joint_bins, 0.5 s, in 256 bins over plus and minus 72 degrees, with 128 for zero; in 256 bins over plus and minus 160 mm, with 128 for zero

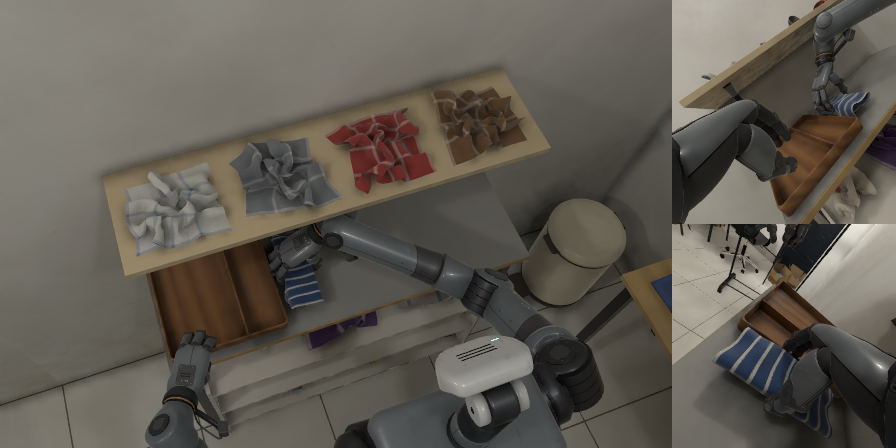R joints 51 12 -43 77 66 -72 -37, 570 115 53, 0 2 -100, 2 100 2, 68, tips 17 3 124, 27 88 125, 6 87 125, -16 85 121. L joints -66 73 25 129 3 11 59, 412 362 143, 46 -22 -86, -79 35 -51, 26, tips 17 -25 123, 25 -67 124, 6 -68 124, -14 -68 121. Torso joints 575. Base. Camera -73 291 1501, 44 -19 -88, -34 -94 3

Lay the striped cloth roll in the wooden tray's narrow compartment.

133 128 122 125 132 132 130 142 128 128 128 128 128 128 128 128 128 128 128 128 128 128 128 128 128 128 128 69 128 128 128 128 128 128 128 128 128 128 128 128 128 128 128 128
